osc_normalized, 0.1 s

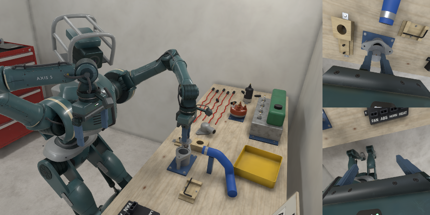R 270 -265 1060, 0 0 -100, 0 -100 0, 110. L 484 59 919, 1 1 -100, -3 -100 -1, 24. Base. Camera 735 -789 1480, -36 83 -43, 91 41 3

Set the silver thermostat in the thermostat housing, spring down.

[0.000, 0.000, 0.000, 0.000, 0.000, 0.000, -1.00, -0.002, -0.003, -0.012, 0.000, 0.000, 0.000, 0.99, 0.000, 0.000, 0.000]
